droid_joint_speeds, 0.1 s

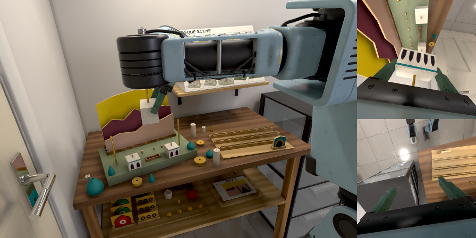R joints 100 38 -82 125 -86 97 -93, 341 -132 279, 0 0 -100, 0 100 0, 110. L joints 103 83 -95 118 -117 102 -64, 362 533 255, 4 49 -87, -99 10 1, 93. Torso joints 505. Base. Camera -337 633 513, 88 -23 -41, -28 -96 -5

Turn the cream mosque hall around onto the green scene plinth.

[0.00, 0.00, 0.00, 0.00, 0.00, 0.00, 0.00, 0.00, -0.12, 0.16, -0.03, -0.03, -0.20, -0.54, -0.77, 0.24, 0.000, 0.000, 0.000, 0.00]
